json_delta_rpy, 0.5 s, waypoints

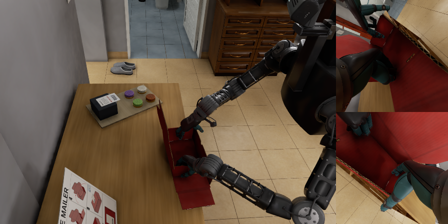R 488 -87 58, -23 -27 -93, 96 8 -26, 96, tips 15 -12 123, 23 104 125, 6 106 125, -10 40 66. L 551 121 15, 43 4 -90, -15 99 -3, 4, tips 13 -37 123, 20 -53 122, 4 -59 125, -12 -57 122. Base. Camera 719 830 1017, -9 -75 -66, -100 8 5

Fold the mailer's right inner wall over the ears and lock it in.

{"right": {"position": {"x": 9.2, "y": -2.8, "z": -16.5}, "rotation": {"roll": -5.2, "pitch": 8.5, "yaw": 10.0}, "thumb": {"thumb_x": -0.8, "thumb_y": 0.8, "thumb_z": 0.0}, "index": {"index_x": -0.4, "index_y": 1.7, "index_z": -0.7}, "middle": {"middle_x": -1.2, "middle_y": 0.2, "middle_z": 0.1}, "ring": {"ring_x": 0.0, "ring_y": 0.0, "ring_z": 0.1}}, "left": {"position": {"x": -7.8, "y": 7.0, "z": -27.9}, "rotation": {"roll": 1.4, "pitch": 1.9, "yaw": 0.1}, "grip": 0.00, "thumb": {"thumb_x": 6.0, "thumb_y": -31.3, "thumb_z": -15.0}, "index": {"index_x": 0.0, "index_y": 10.9, "index_z": -4.0}, "middle": {"middle_x": 1.0, "middle_y": 9.7, "middle_z": -4.5}, "ring": {"ring_x": 0.0, "ring_y": 4.4, "ring_z": -2.2}}, "base": {"forward": -0.1, "left": 0.0, "turn_left": 0.0}}
